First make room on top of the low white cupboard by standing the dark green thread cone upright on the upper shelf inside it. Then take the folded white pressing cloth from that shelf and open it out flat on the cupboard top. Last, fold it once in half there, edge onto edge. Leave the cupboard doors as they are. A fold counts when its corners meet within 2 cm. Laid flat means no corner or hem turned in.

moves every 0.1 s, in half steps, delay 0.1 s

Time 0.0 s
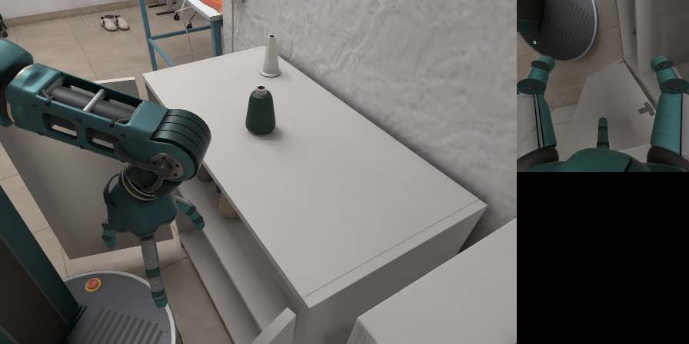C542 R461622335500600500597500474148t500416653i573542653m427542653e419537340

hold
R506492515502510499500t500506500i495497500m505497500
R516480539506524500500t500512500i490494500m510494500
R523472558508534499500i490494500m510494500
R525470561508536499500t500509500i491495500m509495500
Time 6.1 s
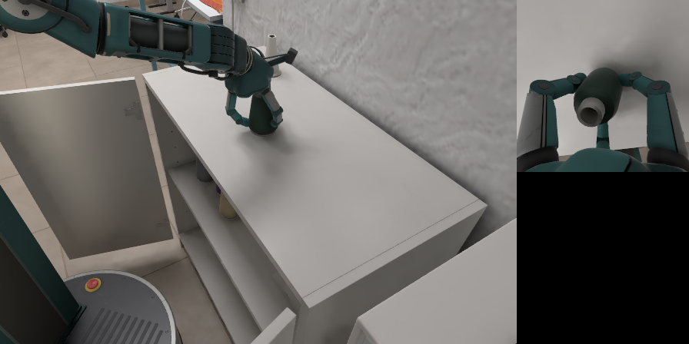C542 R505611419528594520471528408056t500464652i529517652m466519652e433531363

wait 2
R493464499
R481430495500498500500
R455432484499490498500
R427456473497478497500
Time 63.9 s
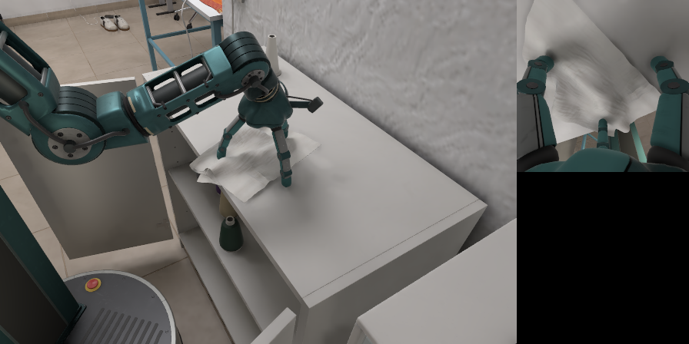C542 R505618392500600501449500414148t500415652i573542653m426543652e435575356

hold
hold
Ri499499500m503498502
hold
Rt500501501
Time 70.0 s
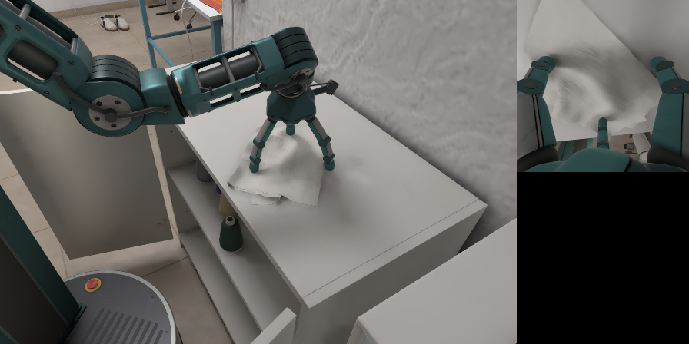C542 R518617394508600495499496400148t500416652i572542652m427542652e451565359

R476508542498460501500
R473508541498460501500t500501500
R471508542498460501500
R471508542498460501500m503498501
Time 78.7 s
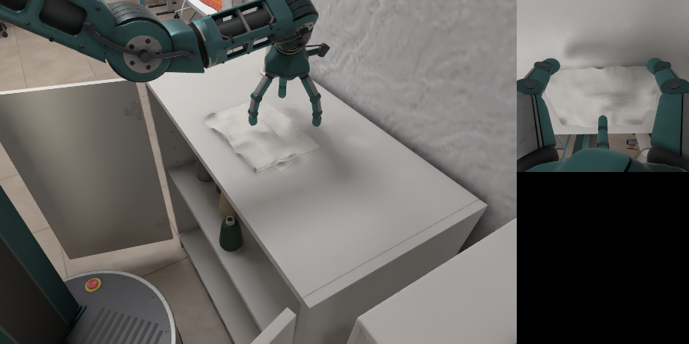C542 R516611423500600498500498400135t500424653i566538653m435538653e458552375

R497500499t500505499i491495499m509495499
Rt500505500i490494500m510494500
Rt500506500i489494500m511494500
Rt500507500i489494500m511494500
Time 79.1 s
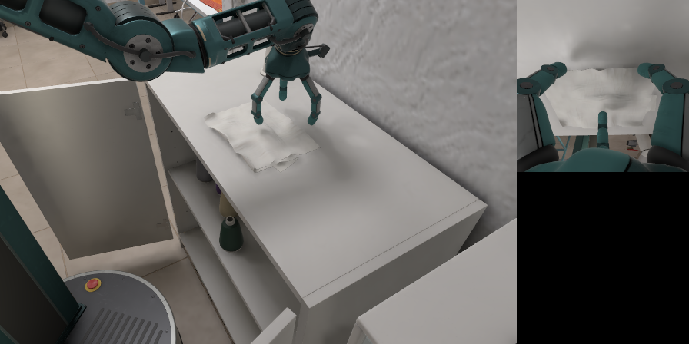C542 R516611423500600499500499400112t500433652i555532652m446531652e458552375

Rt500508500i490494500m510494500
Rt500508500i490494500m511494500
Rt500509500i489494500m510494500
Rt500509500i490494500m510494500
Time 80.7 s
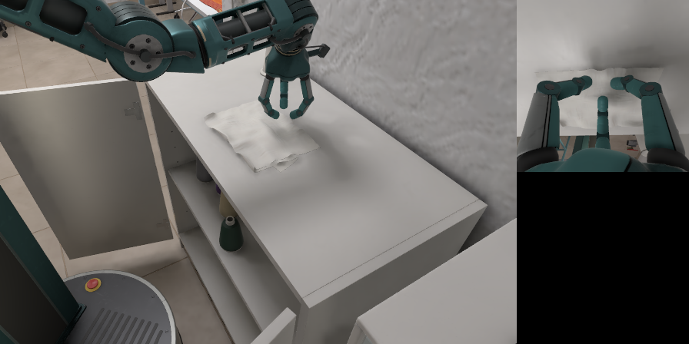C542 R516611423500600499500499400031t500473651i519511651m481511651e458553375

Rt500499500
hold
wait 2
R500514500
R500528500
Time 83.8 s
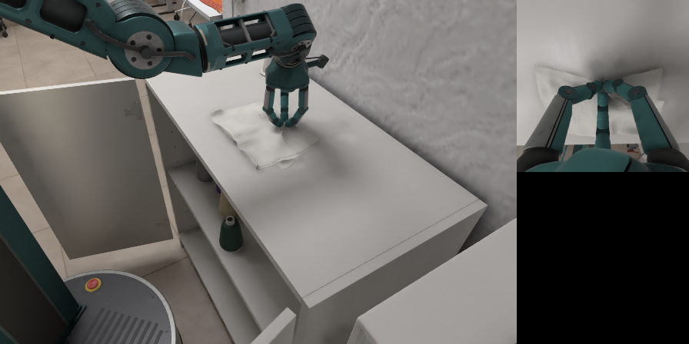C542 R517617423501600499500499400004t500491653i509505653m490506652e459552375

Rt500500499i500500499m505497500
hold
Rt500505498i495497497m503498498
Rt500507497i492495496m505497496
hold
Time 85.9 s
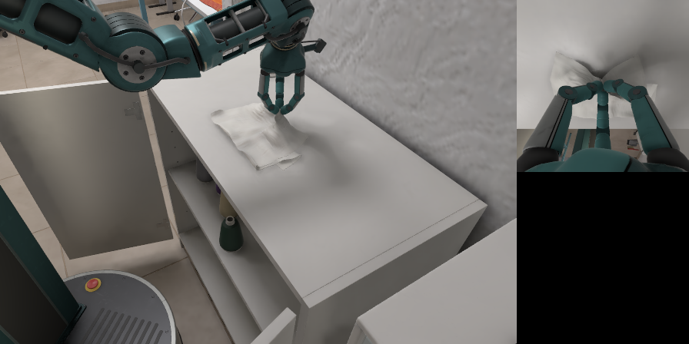C542 R514607422499600500500500400002t500491653i509505653m492505652e456556373

hold
hold
hold
R480472487
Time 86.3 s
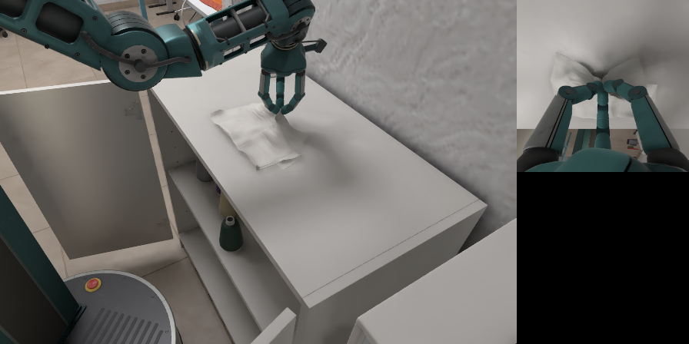C542 R514607422499600500500500400002t500491653i509505653m492505652e456555373

R458448476
R444442467
R438448463
R434456460
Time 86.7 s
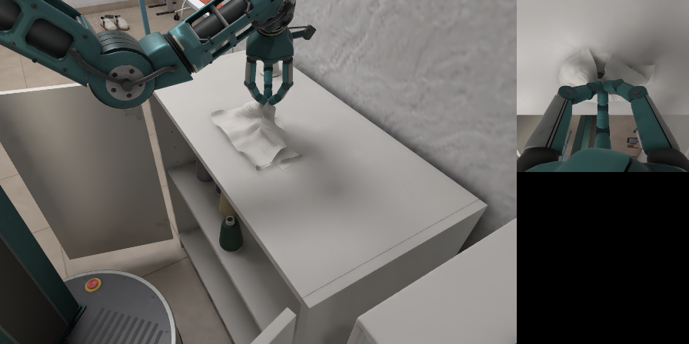C542 R505598417500600500500500400002t500491653i509505653m492505652e451561371

R432466458
R426478456
R424486455
R424496455503500497500
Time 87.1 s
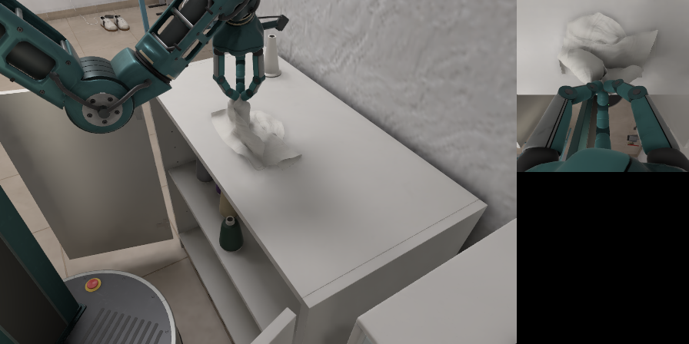C542 R491591409500600500500500400002t500491653i509505653m492505652e443569366

R424508455506502493500
R426526456
R434542460
R446558468496498506500
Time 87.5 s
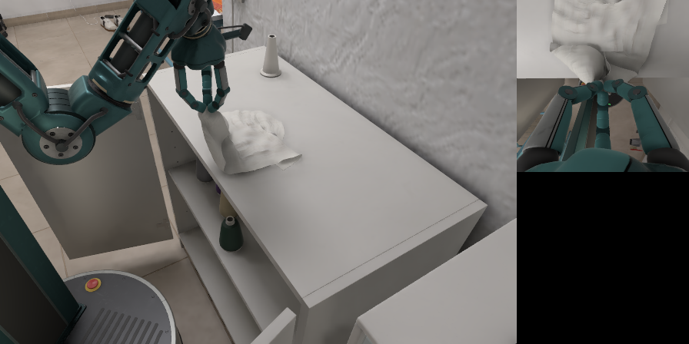C542 R475594400504600503499503400002t500491653i509505653m492505652e429577358

R458568476493498509500
R467576483
R475576486
R486550491
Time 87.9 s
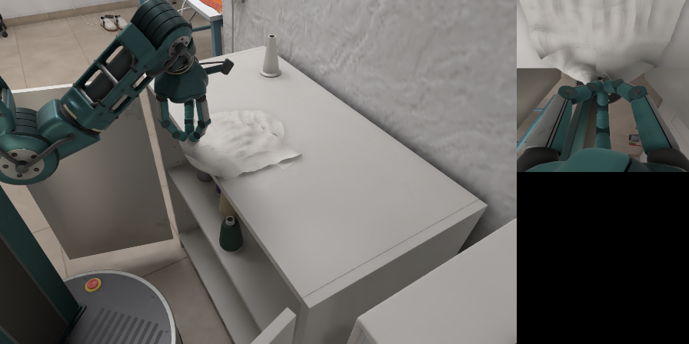C542 R466611395499600500500500400002t500491653i509505653m492505652e413582351

R494520496
R500502500
hold
hold
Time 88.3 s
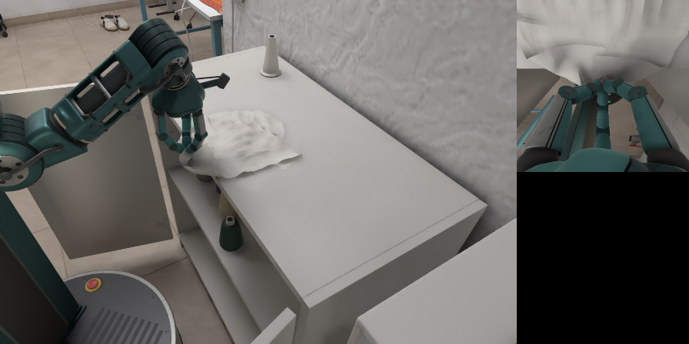C542 R465613394499600500500500400002t500491653i509505653m492505652e412583350

hold
hold
Rt500505498i494497497m505497498
Rt500498499i500500498m499500499
Rt500491500i507504500m493504500
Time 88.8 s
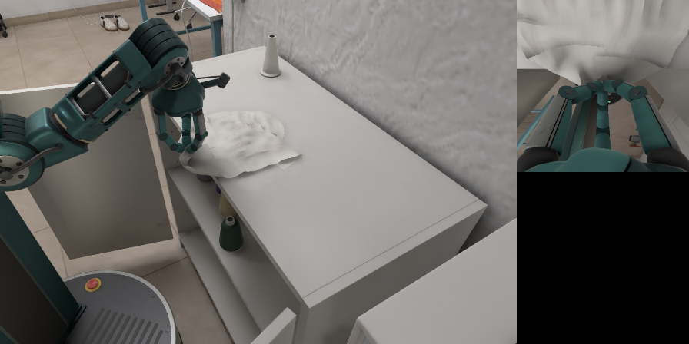C542 R465613394500600500500500400003t500491653i509505653m491505652e412583350

Rt500488500i509505500m490506500
Ri509505501
hold
hold
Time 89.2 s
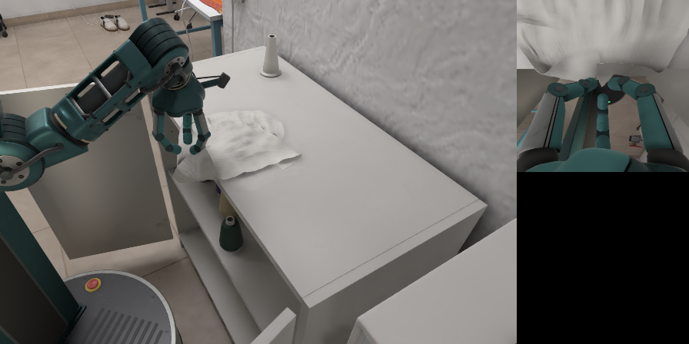C542 R465613394500600500500500400024t500479653i517510653m482510652e412583350

hold
hold
hold
hold
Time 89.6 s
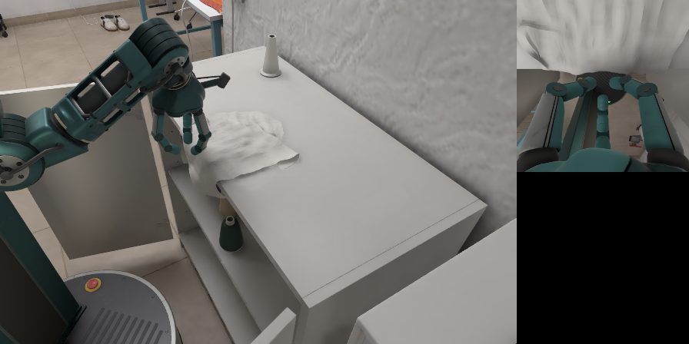C542 R465613394500600500500500400026t500479653i518511653m481511652e412583350

hold
R502462499
R502428499
R501440502
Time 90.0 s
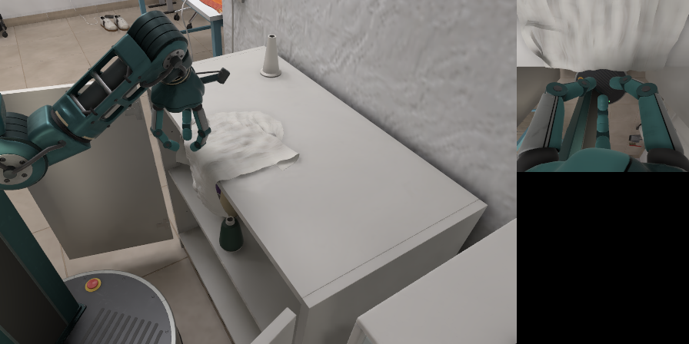C542 R466608394500600500500500400026t500479653i518511653m481511652e413583350

hold
R500498500
hold
R504502500t500498500i501501500m499501500
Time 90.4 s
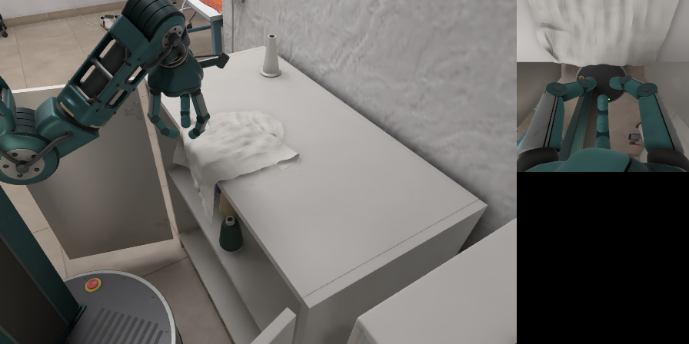C542 R465603394500600500500500400026t500479653i518511653m481511652e416582352

R532506515498500505500t500493500i506504500m494504500
R564508530493500509500t500487500i511506500m489506500
R583510540492500512500t500483500i515509500m486508500
R585512541492500512500t500482500i516509500m484509500
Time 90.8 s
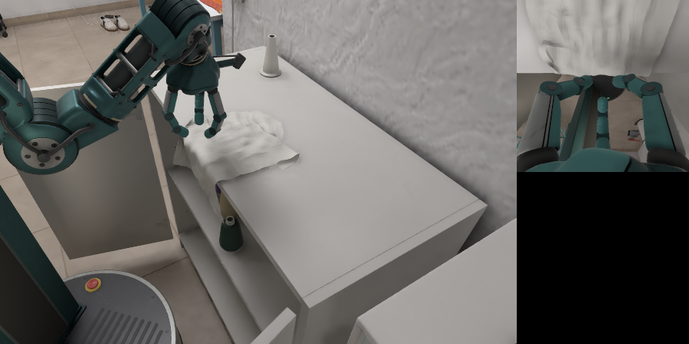C542 R476605399494600496500496400048t500467653i527516653m473516652e428578358

R585512541494500511500t500482500i517510500m483510500
R578510538494500511500t500482500i517510500m483510500
R551506525t500482500i517510500m483510500
R521502509t500482500i517510500m483510500
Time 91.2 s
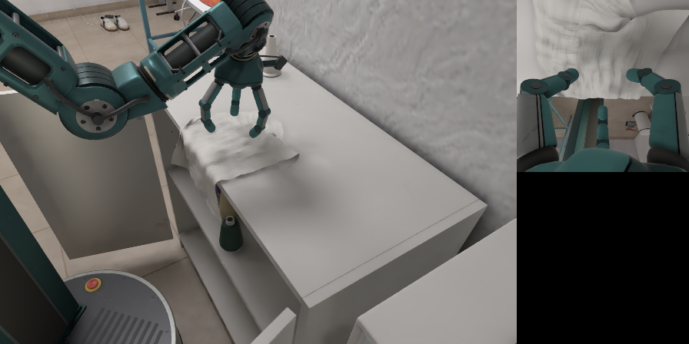C542 R490607406486599492500492400087t500447653i545526653m455526653e441570364

Rt500482499i516509499m484509499
R497500499t500485499i513508499m487508499
hold
Rt500496500
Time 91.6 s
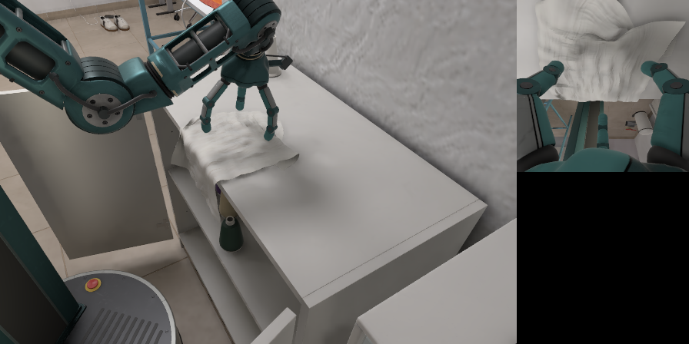C542 R492607406486599492500492400132t500425652i564537653m436537652e443569365

Rm498501500
hold
hold
R498520501
R497540503
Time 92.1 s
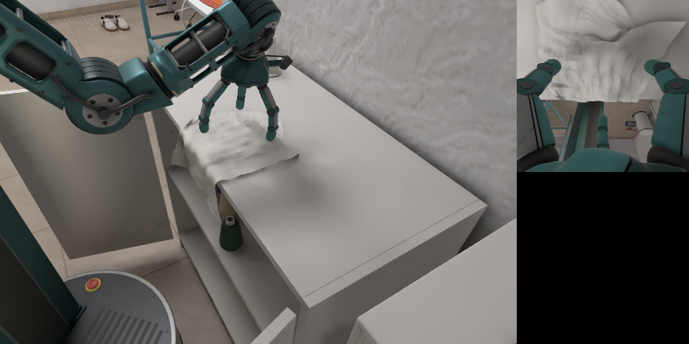C542 R492607406486599492500492400135t500424652i565538652m434538652e443569365

R496552506
R498546505500500500500
R499530503
hold
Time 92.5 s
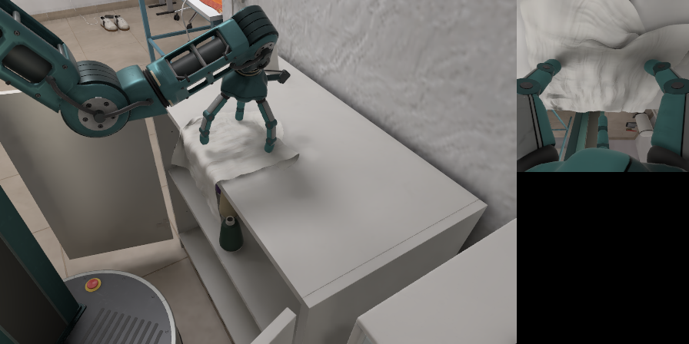C542 R491616407486599492500492400135t500424652i565538652m434538652e441570365

hold
hold
R477508486
R455508473
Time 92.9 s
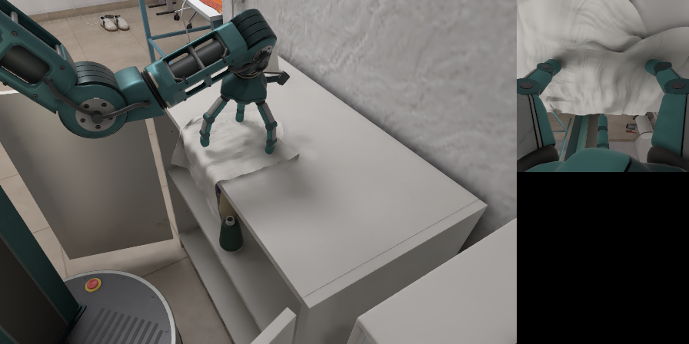C542 R491616407487599493500493400135t500424652i566538652m434538652e441570365

R443506465
R440506464498500505500i497499501
R443506465i497498502
R444506467t500502501
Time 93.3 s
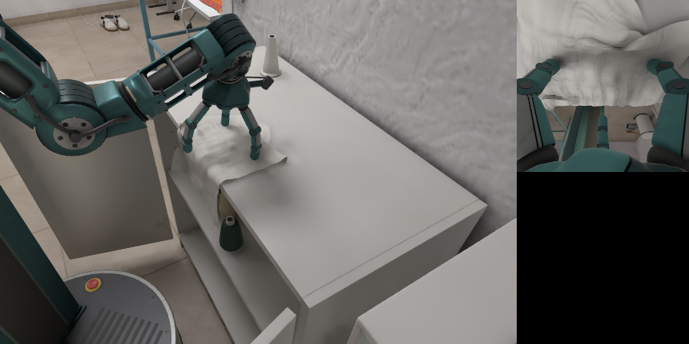C542 R481616402488599493500493400138t500423652i568539652m434538652e432576360

R444506467i496498502
R445506466i495497502
R462506476t500503501
R483506490i494497501
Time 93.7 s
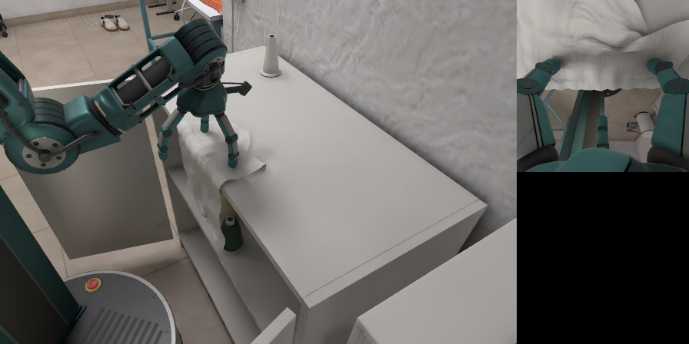C542 R470616395488599493500493400137t500423653i568539652m434538652e421581354

Rt500503500i494497501
R497506499498500505500
hold
hold
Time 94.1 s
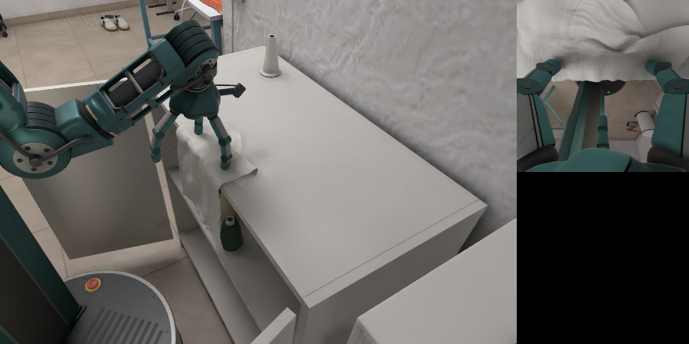C542 R469616395487599492500492400135t500425652i566538652m434538652e421581354

Ri495497502
hold
hold
hold
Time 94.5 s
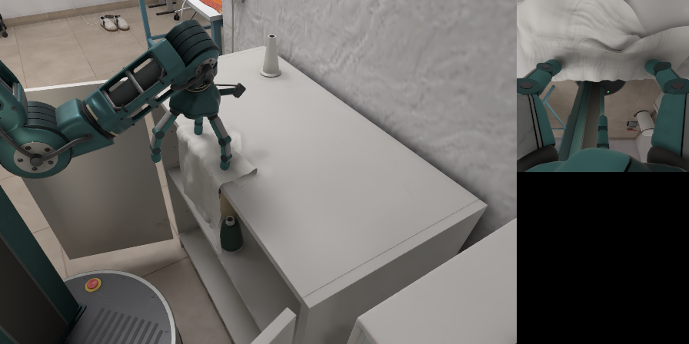C542 R469616395487599492500492400135t500425652i566538652m434538652e421580354

Rt500501501
hold
hold
Rt500500501
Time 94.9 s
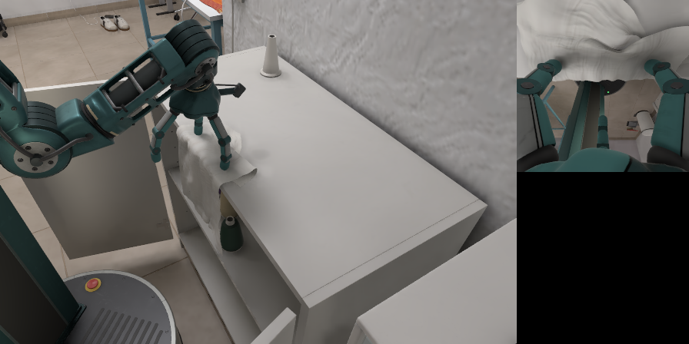C542 R469616395487599492500492400134t500425653i565538653m434538652e421580354

Rt500500501
R512508508t500494500i501501502m495503501
R539508523499500503500t500491499i504502501
R562508537500500500500t500491498i505503500
R573508542t500494499i504502500m499501500
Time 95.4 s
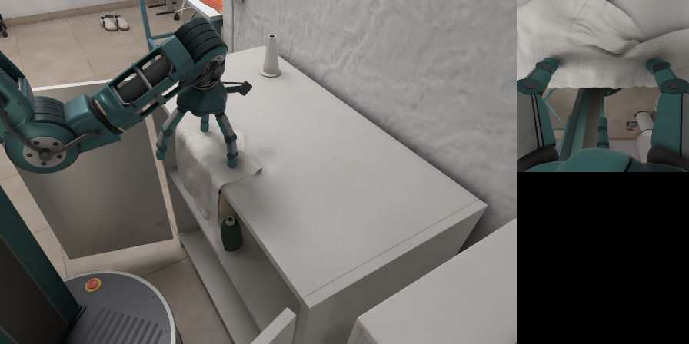C542 R475616398488599492500492400147t500417652i569540653m429541653e427578357

R573506542502500499500t500497499
R573504542
R574504544502502499500t500501500
R578504544503504497500t500501500
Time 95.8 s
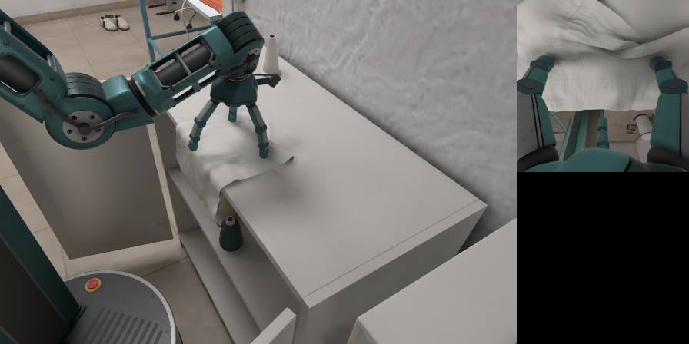C542 R489616406489599493500493400148t500415652i572541653m429541653e436573362

R582506543505504496500t500502501i500500499
R584504537505504496500
R577504525503510497500t500502501
R564504509501524497500t500502500
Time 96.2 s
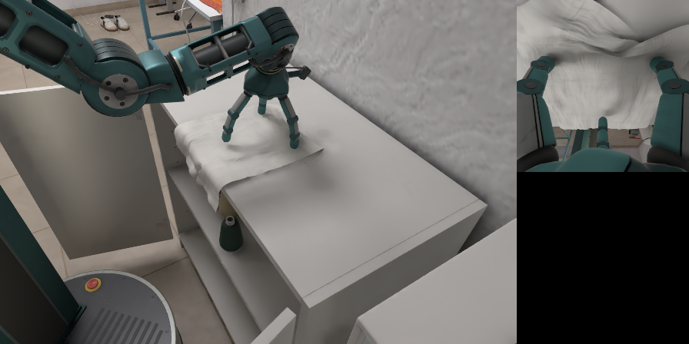C542 R505617414491600495496495400148t500416652i572541652m429541653e449563369

R552504494501534497500t500502500
R546504481501538497500t500503500i499500500
R543502474501540497500
R543502468499540498500
